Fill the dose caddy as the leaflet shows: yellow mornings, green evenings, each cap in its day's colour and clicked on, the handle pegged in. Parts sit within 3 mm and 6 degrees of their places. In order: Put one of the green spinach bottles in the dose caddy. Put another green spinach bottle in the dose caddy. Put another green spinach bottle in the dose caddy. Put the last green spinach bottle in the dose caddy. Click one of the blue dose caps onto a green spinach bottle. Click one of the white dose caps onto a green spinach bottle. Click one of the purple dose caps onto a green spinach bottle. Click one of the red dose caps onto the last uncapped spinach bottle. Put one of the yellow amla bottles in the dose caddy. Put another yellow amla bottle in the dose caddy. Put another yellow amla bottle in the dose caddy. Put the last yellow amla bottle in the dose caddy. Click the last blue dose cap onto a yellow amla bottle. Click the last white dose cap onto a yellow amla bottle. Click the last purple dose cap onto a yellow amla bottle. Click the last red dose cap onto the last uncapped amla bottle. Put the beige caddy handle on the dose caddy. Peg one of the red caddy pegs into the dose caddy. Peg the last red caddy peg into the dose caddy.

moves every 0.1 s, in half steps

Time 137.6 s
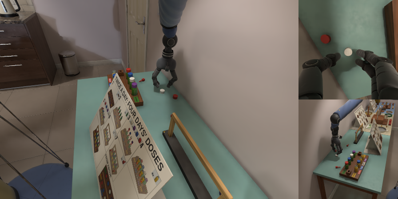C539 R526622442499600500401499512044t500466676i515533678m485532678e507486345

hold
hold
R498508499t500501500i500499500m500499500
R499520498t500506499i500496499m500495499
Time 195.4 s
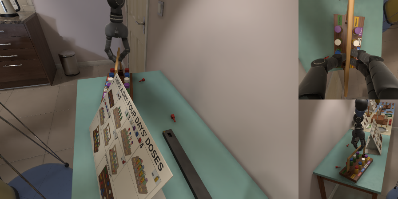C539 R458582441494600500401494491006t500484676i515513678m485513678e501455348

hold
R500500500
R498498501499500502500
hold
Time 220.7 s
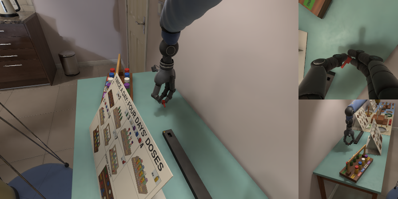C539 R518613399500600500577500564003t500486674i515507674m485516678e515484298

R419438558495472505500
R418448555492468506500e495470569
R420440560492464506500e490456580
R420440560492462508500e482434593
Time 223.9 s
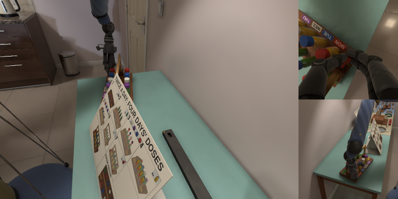C539 R436621477499595468442526577002t500486675i515506674m485516677e454475414

hold
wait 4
R501498498
hold
hold
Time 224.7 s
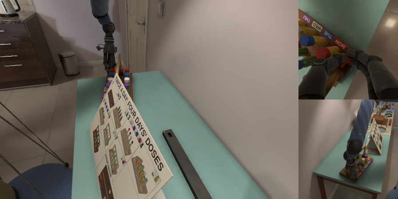C539 R437621477499595468442526578002t500486675i515505674m485516677e454475414

hold
R500502500
R500504500e497524505
R502502501498498499500e504528501
R504500499e504522499
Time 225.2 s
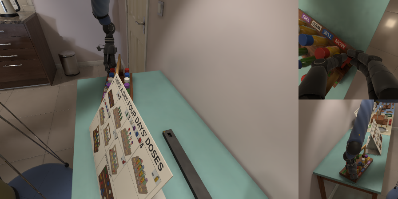C539 R437621477500595467442526577002t500486675i515505674m485516677e455478414

R506498500500500500500e504518499
R508496500e502510501
R508496500
R504500499
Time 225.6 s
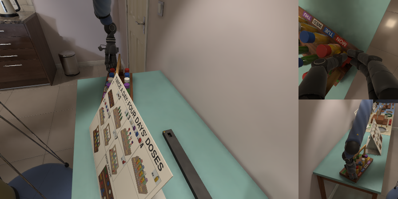C539 R439621477499595468442526577002t500486675i515505674m485516677e456479413

R504498499
hold
hold
hold
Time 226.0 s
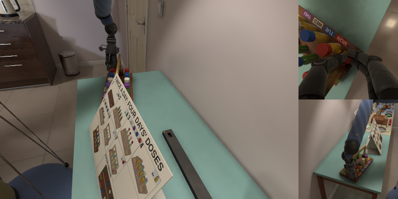C539 R440622477499595467442526577002t500486675i515505674m485516677e456479413

R504498499501500488500
R510498501504500476500
R513498499508500477500
R515500498513498483500
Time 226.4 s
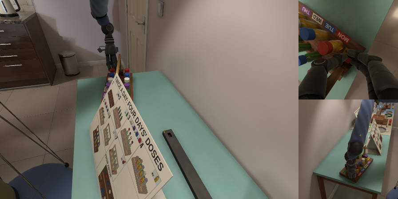C539 R443622477512595471446530578002t500486675i515505674m485516677e454477414

R516500494521496491500
R511500490528496497500e573494442
R507500489532496502500e595510421
R503500490534496503500e591514418
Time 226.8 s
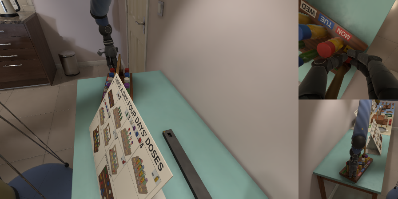C539 R445622477514599492444515581001t500487675i515505674m485515677e468476403

R502500492528496503500e566508437
R500502494520498503500e542504457
R497500497
R498500499504500501500
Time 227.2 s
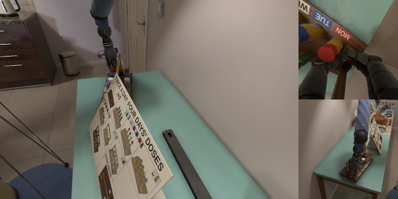C539 R445623476513599504443504582000t500487675i515505674m485515677e477476394

R498500499
hold
Rt500505498m500490496
Rt500502499m500496499
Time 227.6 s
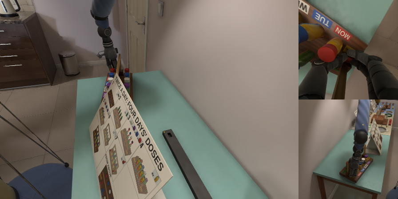C539 R445623476513599504443504582001t500487675i515505674m485516677e478476393

Rt500499500i500501500m500500499
Rt500498500i500502500m500501500
Rt500497500i500504500m500502499
hold
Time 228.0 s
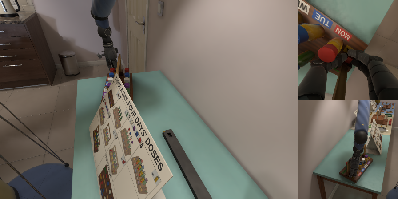C539 R445623476513599504443504582005t500486675i515507674m485519677e478476393

hold
Rt500497500m500499500
hold
R497496503
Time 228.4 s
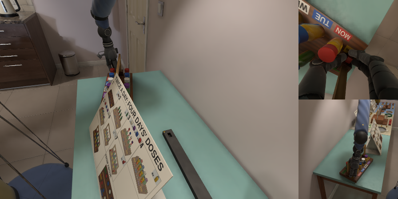C539 R445623476513599504443504582008t500484674i515509674m485519677e478476393

R497492505t500498501
R497482505
R495470503m500498500
R484456504
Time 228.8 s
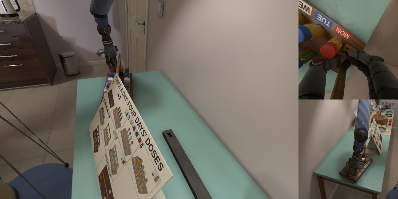C539 R445619477513599504443504582009t500482675i515509674m485518677e478474393

R475448508
R478462507i500504501
Rt500498501i500507503m500501501
Ri500508503m500502501
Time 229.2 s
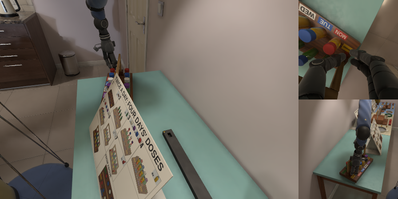C539 R442613478513599504443504582012t500481675i515514676m485518677e477470393

Rt500498501i500506503
Rt500498501i500504502
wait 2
Ri500501500
hold
R498498501
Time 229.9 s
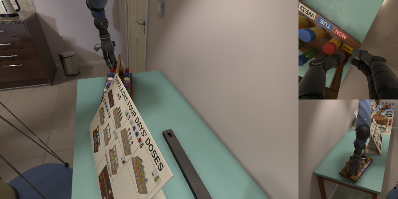C539 R442613478513599504443504582017t500479677i515519678m485519678e477470393

hold
hold
R496480499t500492500i500508500m500509501
R494458498t500483500i500517500m500517501e500472494
R494430498t500476500i500523500m500523500e499452489
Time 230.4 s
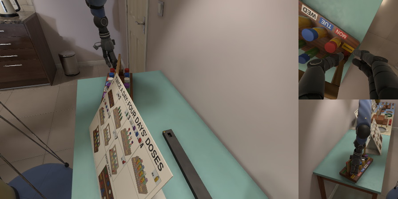C539 R442609478513599504443504582031t500472677i515526678m485526678e477467393

R493410494t500481500i500520500m500520500e500444484
R496400491e501440480
R499402489e505440472
R504402486497500505500e509444467
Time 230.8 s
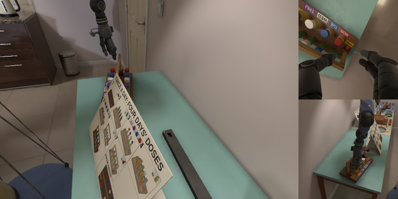C539 R441589476513599505443503582069t500454677i515545678m485545678e477453388

R506404483496500509500e515450458
R516408479495500513500e521456452
R519416474494500515500e524462448
R522430473495502513500
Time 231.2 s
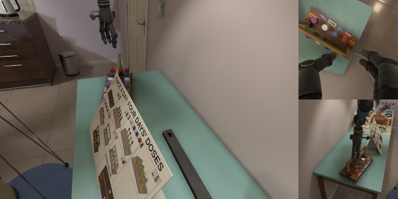C539 R444569471505600502442501582069t500453677i515545678m485545678e482442377

R519446476497502512500
R513466483
R507480487497500503500
R502490494
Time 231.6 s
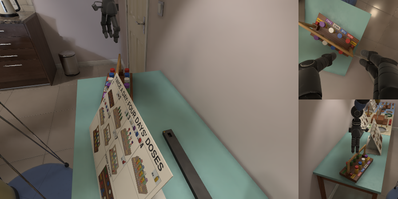C539 R448561467499600501443499582069t500453677i515545678m485545678e485439370

R498494499
hold
hold
hold
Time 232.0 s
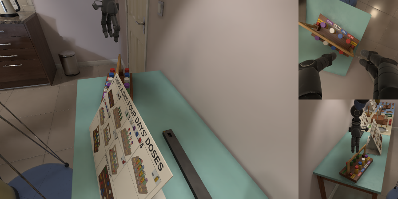C539 R448561467499600500443499582069t500453677i515545678m485545678e485438369

hold
hold
hold
hold
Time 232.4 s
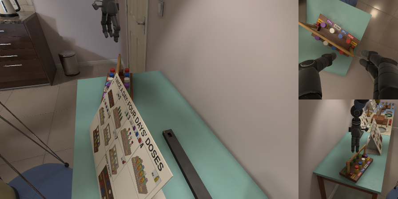C539 R448561467499600500443499582069t500453677i515545678m485545678e485438370

hold
hold
hold
hold
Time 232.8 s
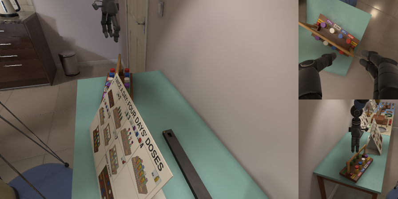C539 R448561467499600500443499582069t500453677i515545678m485545678e485438370

done
